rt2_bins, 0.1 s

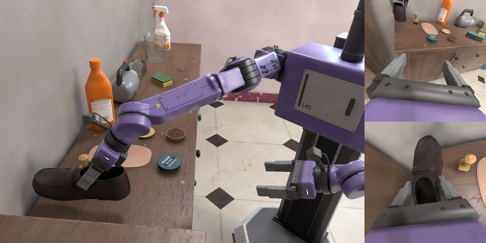R 779 -338 131, 49 -37 -79, -71 -70 -11, 68. L 441 -8 127, 32 -87 -37, -94 -34 0, 94. Camera 1017 225 665, -61 -58 -54, -71 71 3

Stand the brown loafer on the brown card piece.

0 116 121 139 128 128 129 99 128 128 128 128 128 128 1
